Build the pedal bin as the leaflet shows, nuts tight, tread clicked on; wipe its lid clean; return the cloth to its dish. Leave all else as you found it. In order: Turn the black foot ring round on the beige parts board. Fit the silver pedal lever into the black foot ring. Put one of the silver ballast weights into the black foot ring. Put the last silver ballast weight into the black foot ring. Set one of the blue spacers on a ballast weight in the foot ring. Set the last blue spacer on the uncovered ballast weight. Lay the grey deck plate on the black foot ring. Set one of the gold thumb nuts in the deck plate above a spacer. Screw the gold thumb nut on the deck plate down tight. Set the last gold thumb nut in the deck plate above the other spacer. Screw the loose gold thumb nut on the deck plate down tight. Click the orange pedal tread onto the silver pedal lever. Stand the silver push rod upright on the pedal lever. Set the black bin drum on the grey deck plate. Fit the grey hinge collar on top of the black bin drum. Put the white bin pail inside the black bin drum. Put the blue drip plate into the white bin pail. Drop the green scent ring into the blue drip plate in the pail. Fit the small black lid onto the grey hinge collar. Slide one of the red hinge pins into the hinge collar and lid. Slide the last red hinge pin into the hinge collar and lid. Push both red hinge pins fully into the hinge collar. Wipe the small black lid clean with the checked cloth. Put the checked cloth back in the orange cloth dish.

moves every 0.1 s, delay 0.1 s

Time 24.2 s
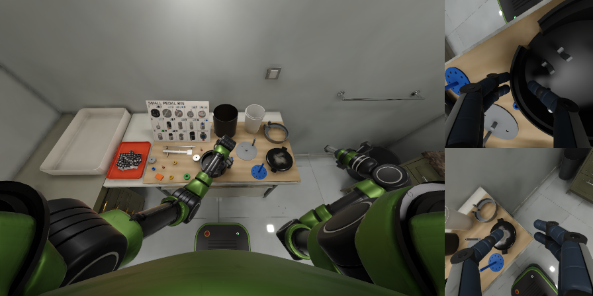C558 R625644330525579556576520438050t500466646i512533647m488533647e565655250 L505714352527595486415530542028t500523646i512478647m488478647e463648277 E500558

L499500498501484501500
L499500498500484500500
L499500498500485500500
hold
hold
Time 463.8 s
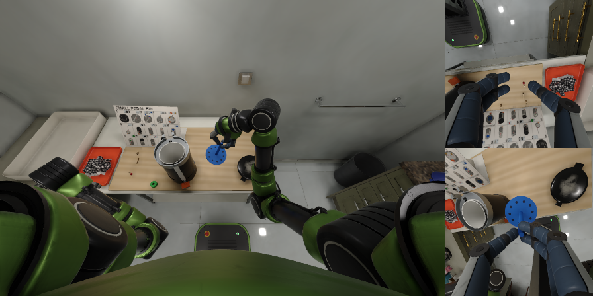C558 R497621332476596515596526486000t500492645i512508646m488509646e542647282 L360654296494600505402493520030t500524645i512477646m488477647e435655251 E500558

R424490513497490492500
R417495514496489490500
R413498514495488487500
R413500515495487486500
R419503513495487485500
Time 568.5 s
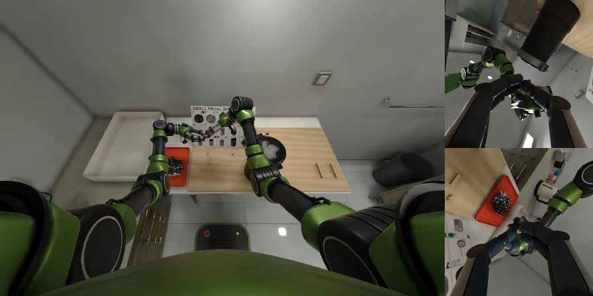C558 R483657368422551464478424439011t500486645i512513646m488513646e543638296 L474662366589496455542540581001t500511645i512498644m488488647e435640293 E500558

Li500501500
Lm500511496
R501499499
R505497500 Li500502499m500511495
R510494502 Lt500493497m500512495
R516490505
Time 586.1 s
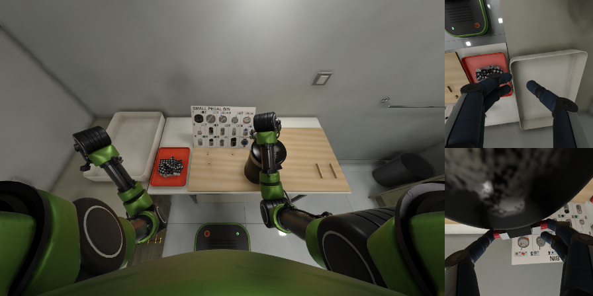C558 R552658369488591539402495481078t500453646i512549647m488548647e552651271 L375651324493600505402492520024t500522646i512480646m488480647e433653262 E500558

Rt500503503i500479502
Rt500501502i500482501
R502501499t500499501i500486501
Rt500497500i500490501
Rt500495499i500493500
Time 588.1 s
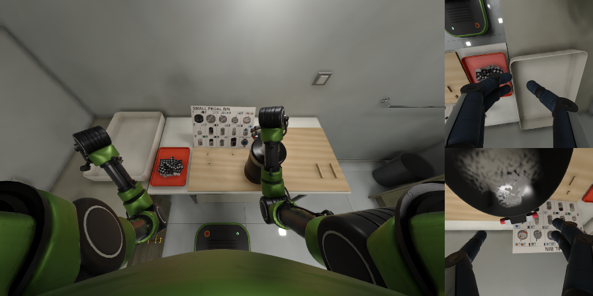C558 R553645364488591539402495481109t500436646i512562647m488562647e552650275 L375651324493600505402492520024t500522646i512480646m488480647e433653262 E500558

R506499496500500499500 L505503501500502500500t500502500i500497500m500498500
R513499492499500499500 L510508505499504500500t500511500i500489500m500489500
R523500487497500498500 L518515510499508500500t500519500i500481500m500481500
R532500482496500498500 L525522515499511500500t500520500i500480500m500479500
R542500476495500497500 L534530520499515499500
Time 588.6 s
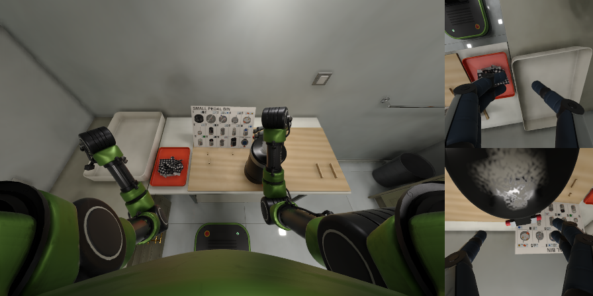C558 R557645362489592537402496481109t500436646i512562647m488562647e553651274 L378654326494600505404493525049t500534646i512468647m488468647e434653262 E500558

R552499471494500496500 L541537525498519499500i500492500m500492500
R561499466492500496500 L549544530498522498500
R568499462491500495500 L554549534498525498500
R572499459490500495500 L557552536498526498500
R574499457490500494500 L557553536498527498500
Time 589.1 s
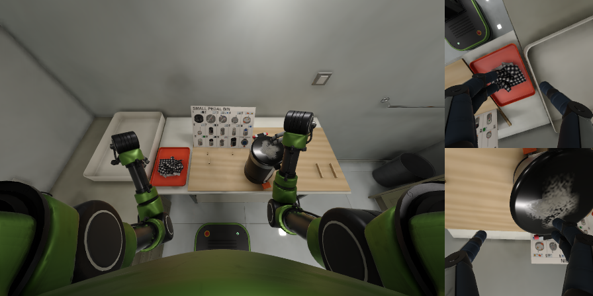C558 R579645350493596529402499481109t500436646i512562647m488563647e558652270 L395670338496600503414495551069t500544646i512457647m488457647e440655256 E500558

R575499457490500494500 L555551534498526498500
R575499458490500494500 L550546531498524498500
R571499460491500494500 L543539527499520498500
R565499463491500494500 L535532523499516499500
R556500467492500495500 L526524517500512499500
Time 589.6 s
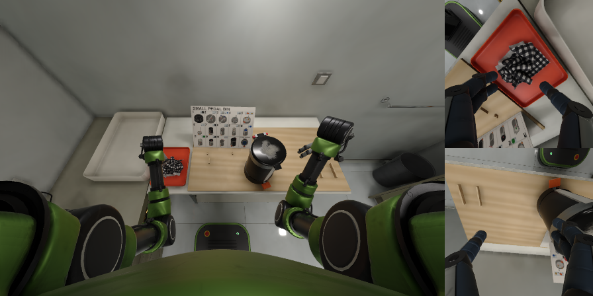C558 R608645334500599516402503480109t500436646i512562647m488563647e565652267 L415689350499600500434499576070t500544646i512457647m488457647e443655255 E500558

R547502472493500495500 L519518511500509499500
R535507479495500496500 L511511506
R525512485495500496500 L505505502
R514515490
R507515494497500498500
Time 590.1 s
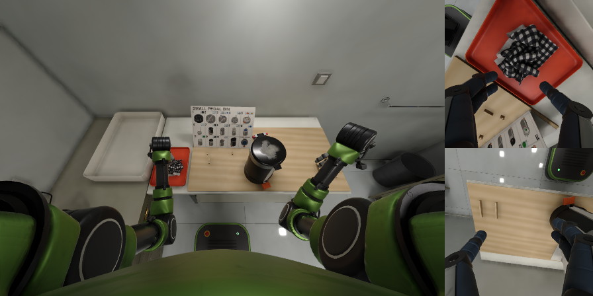C558 R624647325505600507402507480110t500436646i512562647m488563647e569652265 L421695355500600500442500582070t500544646i512457647m488457647e443655256 E500558

R502511497
hold
hold
hold
hold
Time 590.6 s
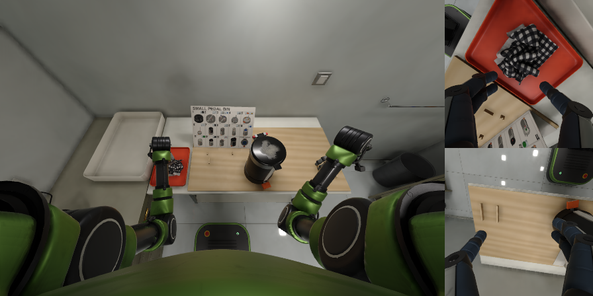C558 R625651324507600505402508480110t500436646i512562647m488563647e568653263 L421695355500600500442500582070t500544646i512457647m488457647e443655256 E500558

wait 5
L496505498
L492511497
L487521495
L483528494
L482533494
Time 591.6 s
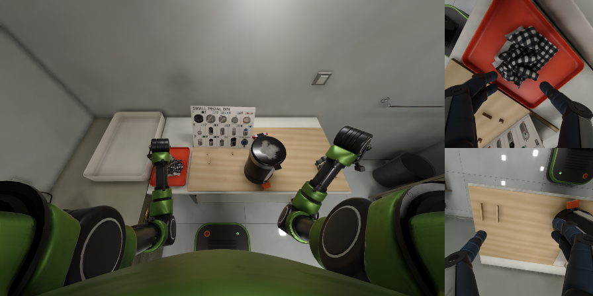C558 R625651324507600505402508480110t500436646i512562647m488563647e568653263 L418699354500600500442500582070t500544646i512457647m488457647e443655255 E500558

L484533495
L488532496501501500500
L493530497
L496527498
L498523498500500500500
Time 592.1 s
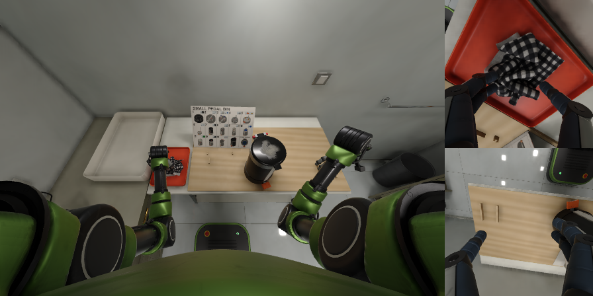C558 R625651324507600505402508480110t500436646i512562647m488563647e568653263 L414711353500600500443500582070t500544646i512457647m488457647e443655254 E500558

L499515499
hold
hold
L500500499
hold
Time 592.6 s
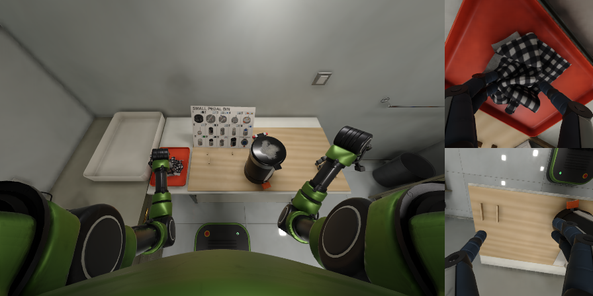C558 R625651324507600505402508480110t500436646i512562647m488563647e568653263 L413716353500600500443500582070t500544646i512457647m488457647e443655254 E500558

hold
hold
hold
hold
L500501499
L500503499
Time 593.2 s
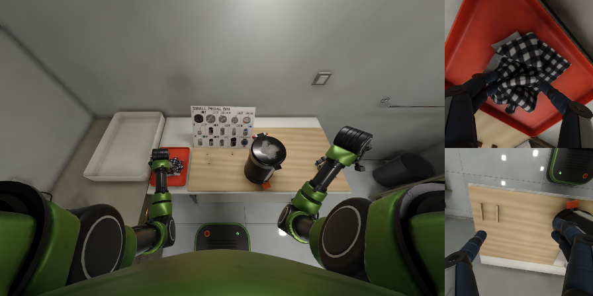C558 R625651324507600505402508480110t500436646i512562647m488563647e568653263 L413716353500600500443500582070t500544646i512457647m488457647e443655254 E500558

L500505499
L500507499
L500507499
L500508499
L499507499
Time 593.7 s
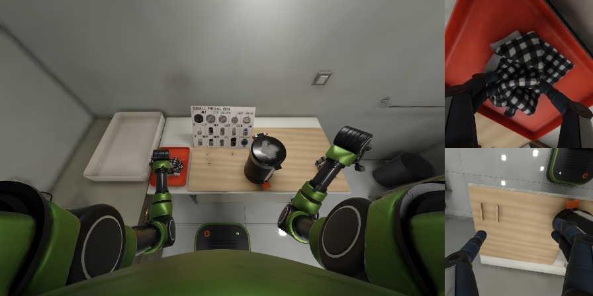C558 R625651324507600505402508480110t500436646i512562647m488563647e568653263 L413719352500600500443500582070t500544646i512457647m488457647e443655254 E500558

L499507499
L499507499
L500508499
L500508499
L500508499
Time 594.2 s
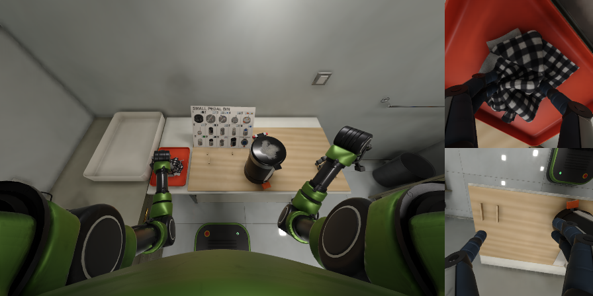C558 R625651324507600505402508480110t500436646i512562647m488563647e568653263 L413722353500600500443500582070t500544646i512457647m488457647e442655254 E500558

L500509499
L500499499
hold
hold
hold
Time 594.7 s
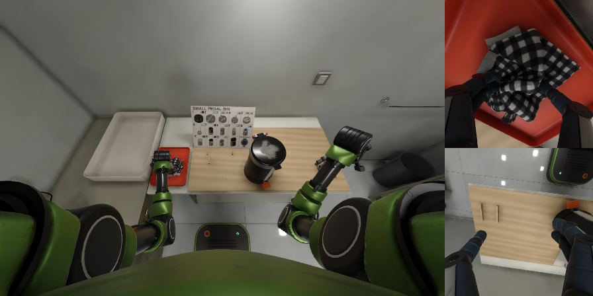C558 R625651324507600505402508480110t500436646i512562647m488563647e568653263 L413722353501600500443501582069t500544646i512457647m488457646e442655255 E500558

hold
hold
hold
Lt500495500i500505500m500505500
hold
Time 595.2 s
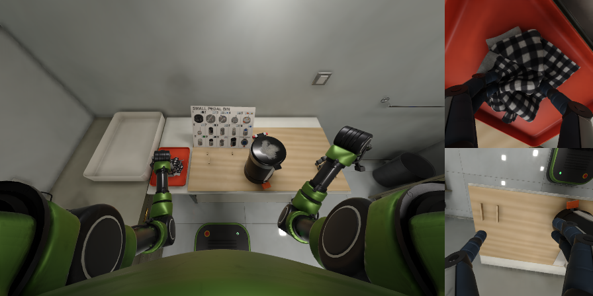C558 R625651324507600506402508480110t500436646i512562647m488563647e568653263 L413722353500600500443500582069t500544646i512457647m488457647e442655255 E500558

Li500505500m500505500
Lt500495500i500505500m500505500
Lt500495500i500505500m500505500
Lt500495500i500505500m500505500
Lt500495500i500505500m500505500
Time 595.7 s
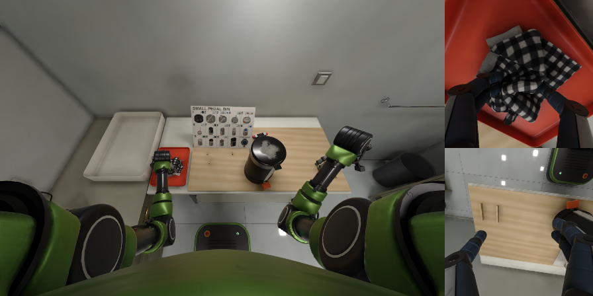C558 R625651324507600505402508480110t500436646i512562647m488563647e568653263 L413722353500600500443500582055t500536646i512465647m488464646e442655254 E500558

Lt500494500i500505500m500505500
Lt500494500i500505500m500505500
Lt500494500i500505500m500505500
Lt500494500i500505500m500505500
Lt500494500i500505500m500505500
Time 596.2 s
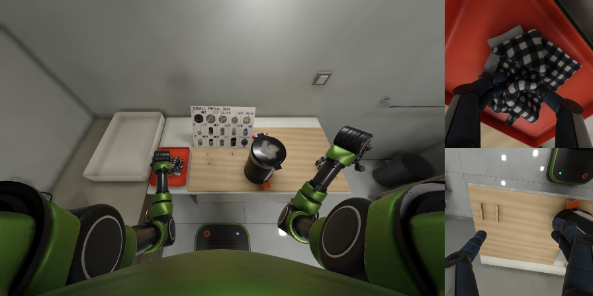C558 R625651324507600505402508480110t500436646i512562647m488563647e568653263 L413722353500600500443500582040t500528646i512471647m488471647e443655254 E500558

Lt500494500i500505500m500505500
Lt500494500i500505500m500505500
Lt500494500i500505500m500505500
Lt500494500i500505500m500505500
Lt500494500i500505500m500505500
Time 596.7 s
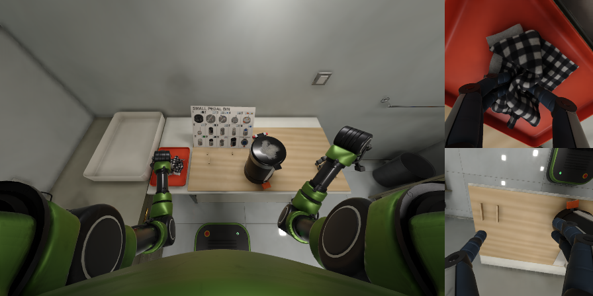C558 R625651324507600505402508480110t500436646i512562647m488563647e568653263 L413722353500600500443500582024t500520646i512478647m488478647e442655254 E500558

Lt500494500i500505500m500505500
Lt500494500i500505500m500505500
Lt500494500i500505500m500505500
Lt500494500i500505500m500505500
Lt500494500i500505500m500505500
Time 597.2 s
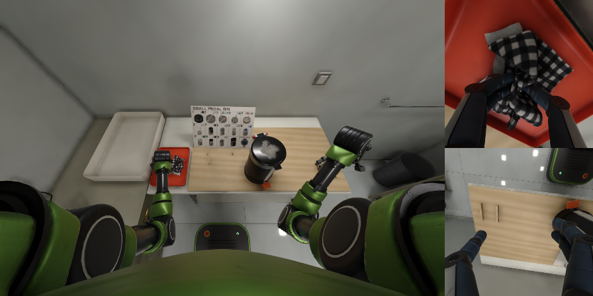C558 R625651324507600505402508480110t500436646i512562647m488563647e568653263 L413722353500600500443500582009t500511646i512485647m488485647e442655254 E500558

Lt500493499i500505500m500505500
Lt500493499i500506500m500506500
Lt500494499i500506499m500506499
Lt500498499i500507499m500507499
Li500508499m500508499
hold
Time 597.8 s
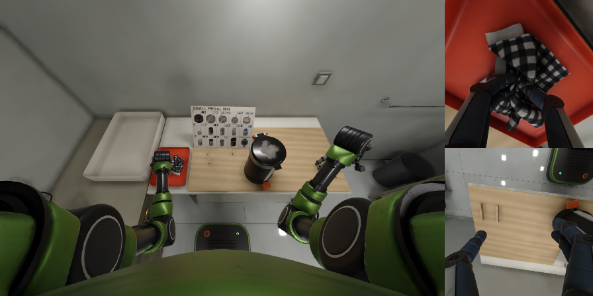C558 R625651324507600505402508480110t500436646i512562647m488563647e568653263 L413722353500600500443500582000t500506647i512489648m488488648e442655254 E500558

Li500508499m500508499
Li500504498m500509498
Lt500490495i500508496m500509496
Lt500478488i500517491m500517491
Lt500468480i500525486m500525485
Lt500467478i500527485m500527484
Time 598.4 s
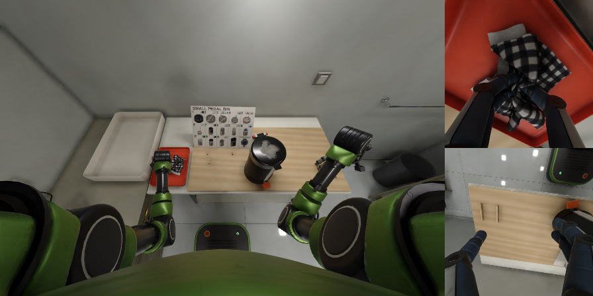C558 R625651324507600505402508480110t500436646i512562647m488563647e568653263 L413722353500600500443500582000t500508646i512493647m488493648e442655254 E500558

hold
Lt500468479
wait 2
L500493499
L500485499
L500474499
L500464499
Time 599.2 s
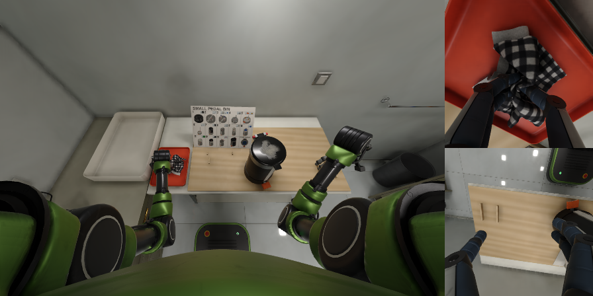C558 R625651324507600505402508480110t500436646i512562647m488563647e568653263 L413720353500600500443500582000t500507646i512493647m488493647e443655254 E500558

L499455499
L499448498
L499444498
L500444498
L500447499
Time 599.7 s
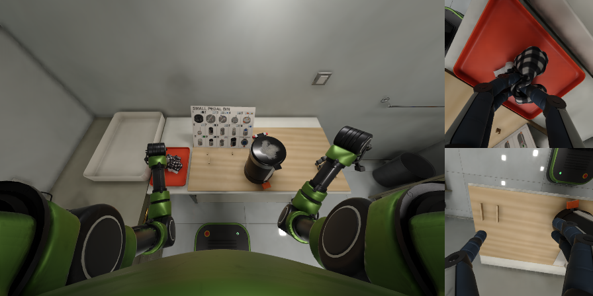C558 R625651324507600505402508480110t500436646i512562647m488563647e568653263 L413701352500600500443500582000t500507646i512493647m488493647e443655254 E500558

L500453499
L500462499
L500472499
L500483499
hold
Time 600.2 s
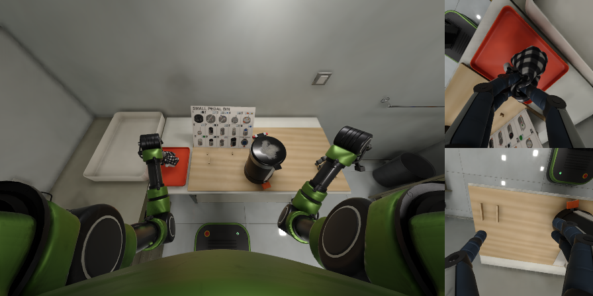C558 R625651324507600505402508480110t500436646i512562647m488563647e568653263 L413686352500600500443500582000t500507646i512493647m488493647e442655257 E500558

hold
hold
hold
hold
hold
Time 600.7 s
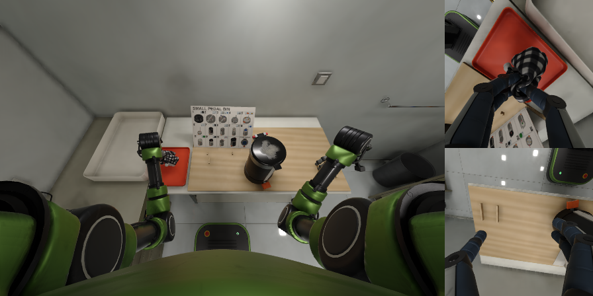C558 R625651324507600505402508480110t500436646i512562647m488563647e568653263 L413684352500600500443500582000t500507646i512493647m488493647e442655258 E500558

hold
hold
hold
hold
hold
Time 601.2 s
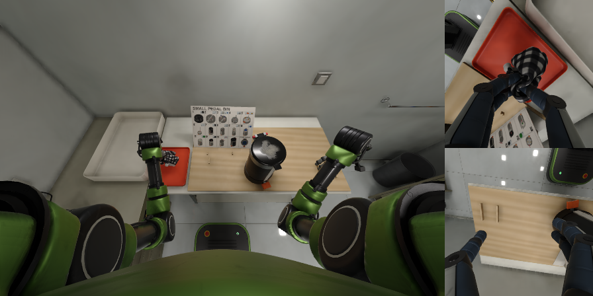C558 R625651324507600505402508480110t500436646i512562647m488563647e568653263 L413684352500600500443500582000t500507646i512493647m488493647e442655258 E500558

hold
hold
hold
hold
hold
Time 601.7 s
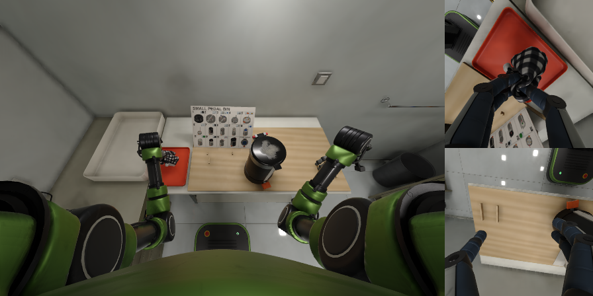C558 R625651324507600505402508480110t500436646i512562647m488563647e568653263 L413684352500600500443500582000t500507646i512493647m488493647e442655258 E500558

hold
hold
hold
L503494501501501500500
L508488504501502500500
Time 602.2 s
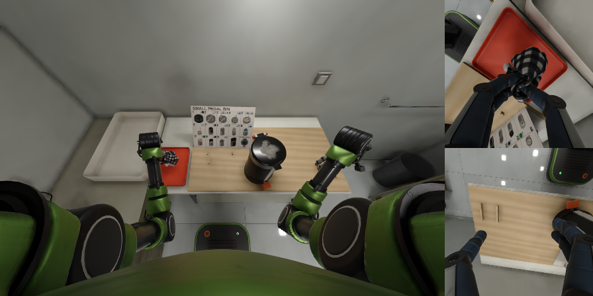C558 R625651324507600505402508480110t500436646i512562647m488563647e568653263 L413684352500600500443500582000t500507646i512493647m488493647e442655258 E500558

L515478508500504500500
L522469512500505500500
L530458517500507500500
L537449521500509500500
L545442524500511500500
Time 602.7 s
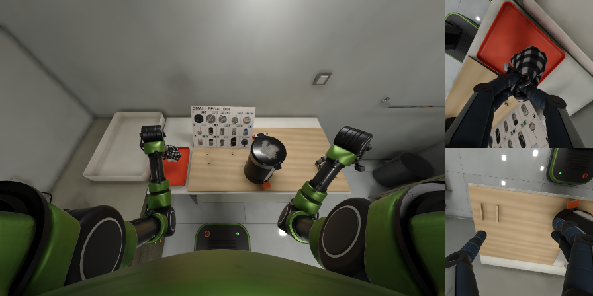C558 R625651324507600505402508480110t500436646i512562647m488563647e568653263 L421674357500600500448500585000t500507646i512493647m488493647e442654262 E500558

L551438526500513500500
L559439527500514500500
L566442526500515500500
L574449523500516500500
L579455520500517500500
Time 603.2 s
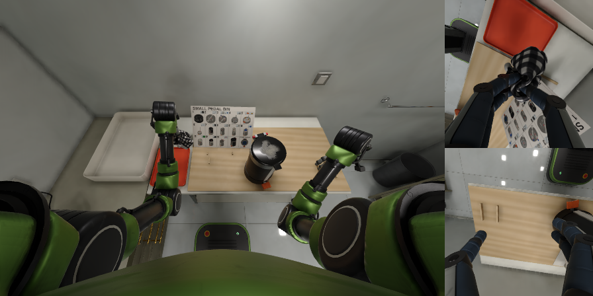C558 R625651324507600505402508480110t500436646i512562647m488563647e568653263 L443651368499600500464499593000t500507646i512493647m488493647e446648280 E500558

L582460516500517499500
L584463512500517499500
L585465507500517499500
L586466501500517499500
L586466496500517499500m500526485
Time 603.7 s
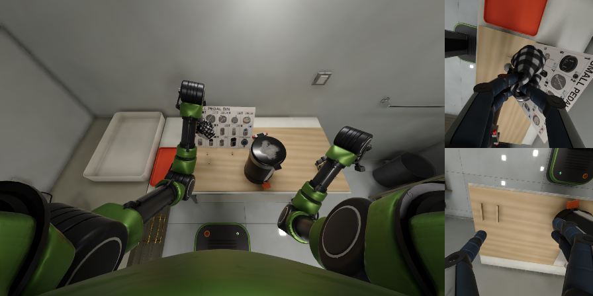C558 R625651324507600505402508480110t500436646i512562647m488563647e568653262 L475636374499600500486500599000t500506645i512493647m488493647e458640294 E500558

L586466491500517499500
L585466486500516499500
L584467480500516499500
L584471475500516499500
L583476470501517499500
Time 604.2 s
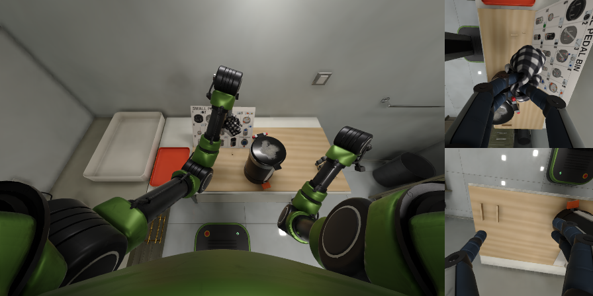C558 R625651324507600505402508480110t500436646i512562647m488563647e568653262 L509623370499600500508500600000t500506645i512493647m488493647e475630299 E500558

L582485464500517499500
L580495460500517499500
L574504458500515499500
L566511459500514499500
L555513463500512499500
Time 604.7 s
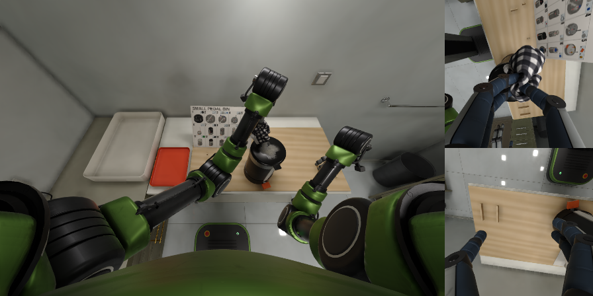C558 R625651324507600505402508480110t500436646i512562647m488563647e567653262 L540620356500600500530500595000t500506645i512493647m488493647e491625295 E500558

L545513469500510499500
L533511476500508500500
L523508483
L513505489500503500500
L506502494500502499500
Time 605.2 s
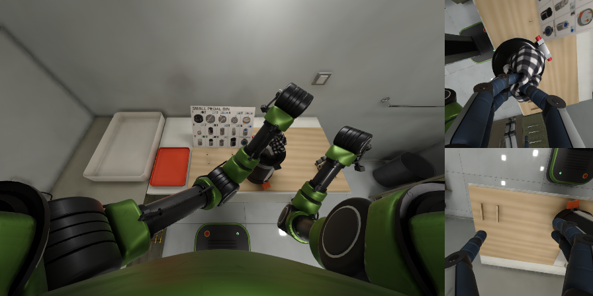C558 R624651324507600505402508480110t500436646i512562647m488563647e567653263 L556625346500600500541500591000t500506645i512493647m488493647e498625288 E500558

L501500497
hold
hold
hold
hold
hold
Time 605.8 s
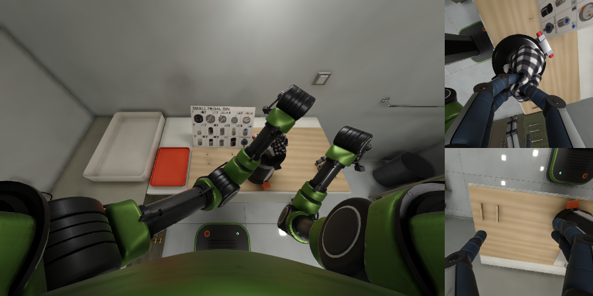C558 R625651324507600505402508480110t500436646i512562647m488563647e567653263 L557625345500600500542500591000t500506645i512493647m488493647e498625287 E500558

L498499498
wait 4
L499505499
L499511499
L499520499
L498527499
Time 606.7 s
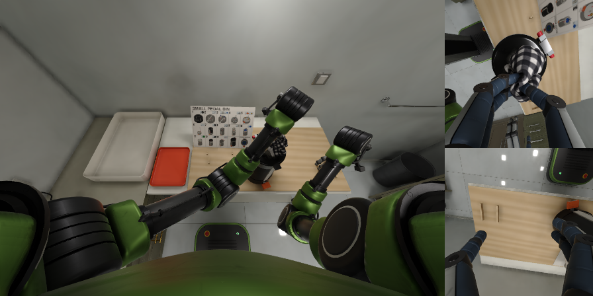C558 R625651324507600505402508480110t500436646i512562647m488563647e567653263 L557627345500600500542500591000t500506645i512493647m488493647e498626287 E500558

L498532498
L498536498
L499536498
L499535498
L499529499
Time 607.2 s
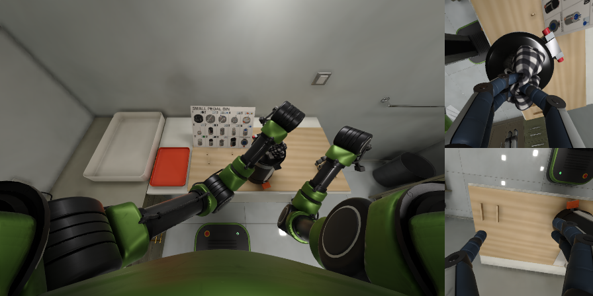C558 R625651324507600505402508480110t500436646i512562647m488563647e567653263 L557640345500600500542500591000t500506645i512493647m488493647e494631283 E500558

L499523499
L499513499
hold
L498502498
hold
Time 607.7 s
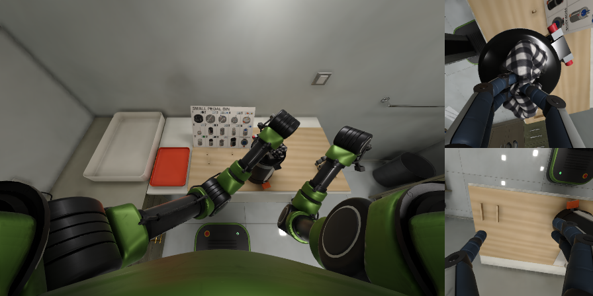C558 R625651324507600505402508480110t500436646i512562647m488563647e567653263 L557647345500600500542500591000t500506645i512493647m488493647e491634281 E500558

hold
L499499499
hold
L499501499
L499504499
L499506499
L499507499
